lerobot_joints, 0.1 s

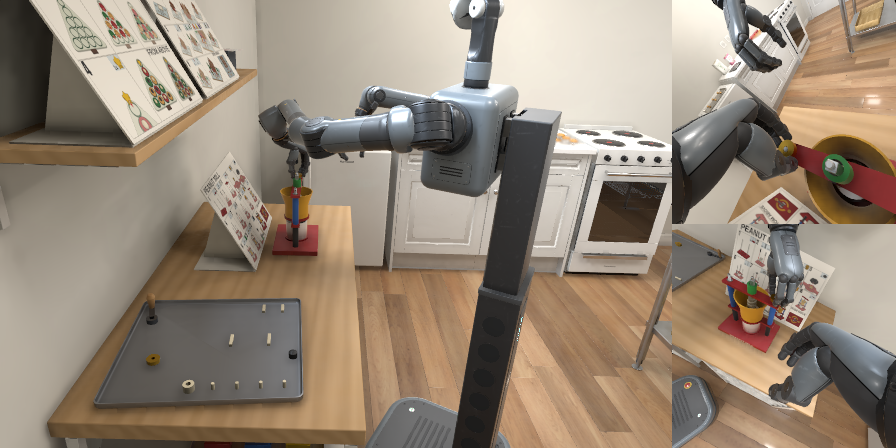R joints 24 72 -20 116 88 -73 13, 514 -256 273, -32 13 -94, 83 51 -21, 40, tips 17 18 124, 26 75 125, 6 75 124, -15 75 121. L joints 74 17 -56 54 99 -72 -59, 634 -76 230, 0 0 -100, 18 98 0, 25, tips 17 -23 124, 25 -65 125, 6 -65 125, -14 -43 56. Torso joints 840. Base. Camera -257 1271 739, 44 -81 -40, -87 -49 3
{"right_j1.pos": 23.9, "right_j2.pos": 72.4, "right_j3.pos": -19.8, "right_j4.pos": 115.9, "right_j5.pos": 88.5, "right_j6.pos": -72.9, "right_j7.pos": 12.9, "right_grip.pos": 42, "right_thumb_x.pos": 16.5, "right_thumb_y.pos": 18.5, "right_thumb_z.pos": 123.8, "right_index_x.pos": 26.1, "right_index_y.pos": 75.0, "right_index_z.pos": 124.5, "right_middle_x.pos": 5.6, "right_middle_y.pos": 74.8, "right_middle_z.pos": 124.5, "right_ring_x.pos": -15.1, "right_ring_y.pos": 75.2, "right_ring_z.pos": 121.2, "left_j1.pos": 73.8, "left_j2.pos": 17.3, "left_j3.pos": -56.2, "left_j4.pos": 53.7, "left_j5.pos": 99.0, "left_j6.pos": -72.1, "left_j7.pos": -58.5, "left_grip.pos": 26, "left_thumb_x.pos": 16.6, "left_thumb_y.pos": -23.4, "left_thumb_z.pos": 123.9, "left_index_x.pos": 25.1, "left_index_y.pos": -64.9, "left_index_z.pos": 125.4, "left_middle_x.pos": 5.6, "left_middle_y.pos": -64.5, "left_middle_z.pos": 124.8, "left_ring_x.pos": -13.6, "left_ring_y.pos": -42.9, "left_ring_z.pos": 56.2, "t1.pos": 839.6, "forward.pos": 0.0, "left.pos": 0.0, "turn_left.pos": 0.0}

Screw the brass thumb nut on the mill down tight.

{"right_j1.pos": 23.7, "right_j2.pos": 72.3, "right_j3.pos": -19.9, "right_j4.pos": 115.8, "right_j5.pos": 88.3, "right_j6.pos": -72.7, "right_j7.pos": 12.8, "right_grip.pos": 42, "right_thumb_x.pos": 16.6, "right_thumb_y.pos": 18.2, "right_thumb_z.pos": 123.9, "right_index_x.pos": 26.0, "right_index_y.pos": 75.5, "right_index_z.pos": 124.7, "right_middle_x.pos": 5.6, "right_middle_y.pos": 74.5, "right_middle_z.pos": 124.2, "right_ring_x.pos": -15.5, "right_ring_y.pos": 75.5, "right_ring_z.pos": 121.2, "left_j1.pos": 70.4, "left_j2.pos": 25.7, "left_j3.pos": -61.7, "left_j4.pos": 70.8, "left_j5.pos": 90.5, "left_j6.pos": -58.9, "left_j7.pos": -31.1, "left_grip.pos": 29, "left_thumb_x.pos": 16.6, "left_thumb_y.pos": -21.4, "left_thumb_z.pos": 122.9, "left_index_x.pos": 25.0, "left_index_y.pos": -67.1, "left_index_z.pos": 124.4, "left_middle_x.pos": 5.6, "left_middle_y.pos": -65.6, "left_middle_z.pos": 123.8, "left_ring_x.pos": -13.5, "left_ring_y.pos": -42.9, "left_ring_z.pos": 56.1, "t1.pos": 841.2, "forward.pos": 0.0, "left.pos": 0.0, "turn_left.pos": 0.0}
